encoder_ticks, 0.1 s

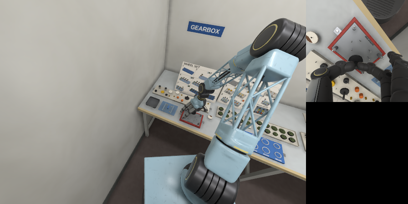R joints 37 45 20 117 -28 24 -100, 591 -182 62, -1 7 -100, -23 97 7, 3, tips 0 -17 158, 30 96 176, 0 10 160, -30 98 175. Torso joints 600. Base. Camera 15 198 931, 63 -3 -78, -5 -100 0
2470,2565,2277,3379,1731,2319,916,3,0,-17,158,30,96,176,0,10,160,-30,98,175,600,0,0,2048

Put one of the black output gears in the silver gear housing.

2441,2547,2266,3436,1715,2283,934,1,0,-12,155,30,95,177,0,1,155,-30,95,176,600,0,0,2048
